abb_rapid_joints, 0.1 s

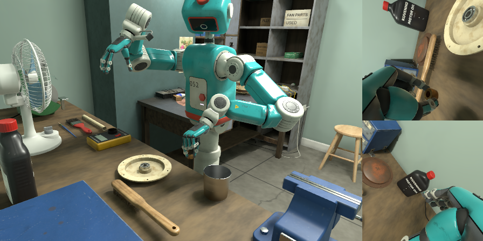R joints 94 3 -48 76 42 -111 49, 415 3 1188, 0 0 -100, 100 0 0, 63, tips 10 -8 81, 14 69 82, 3 70 83, -8 70 80, -19 69 68. L joints 1 60 -16 137 21 -67 28, 311 199 964, 23 22 -95, -93 33 -15, 4, tips 10 -21 82, 11 -42 83, 4 -29 43, -7 -28 38, -14 -27 35. Torso joints 428. Camera 777 648 1288, -65 -69 -33, -73 68 2
T_ROB_R: MoveAbsJ [94.0,3.5,-48.2,76.0,41.9,-110.7,49.0], vmax, fine, tool0;
T_ROB_R: g_MoveTo 63.4;
T_ROB_R: Set_thumb [9.8,-7.6,81.3];
T_ROB_R: Set_index [13.9,69.4,82.1];
T_ROB_R: Set_middle [2.6,69.8,82.7];
T_ROB_R: Set_ring [-8.3,70.1,80.3];
T_ROB_R: Set_little [-18.6,68.6,67.6];
T_ROB_L: MoveAbsJ [1.4,60.3,-16.4,137.3,20.7,-67.0,28.4], vmax, fine, tool0;
T_ROB_L: g_MoveTo 4.5;
T_ROB_L: Set_thumb [9.9,-21.2,82.1];
T_ROB_L: Set_index [10.5,-42.1,83.3];
T_ROB_L: Set_middle [4.2,-29.1,43.0];
T_ROB_L: Set_ring [-7.0,-28.4,38.0];
T_ROB_L: Set_little [-14.1,-26.8,34.7];
Set_torso [428.4];

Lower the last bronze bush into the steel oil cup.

T_ROB_R: MoveAbsJ [94.0,3.5,-48.2,75.9,41.9,-110.6,49.0], vmax, fine, tool0;
T_ROB_L: MoveAbsJ [-21.4,70.1,2.7,136.0,18.3,-55.8,36.6], vmax, fine, tool0;
T_ROB_L: g_MoveTo 0.0;
T_ROB_L: Set_thumb [10.9,-31.4,79.0];
T_ROB_L: Set_index [12.0,-30.9,79.9];
T_ROB_L: Set_middle [4.1,-29.1,43.8];
T_ROB_L: Set_ring [-7.2,-28.6,37.7];
T_ROB_L: Set_little [-13.8,-26.2,35.1];
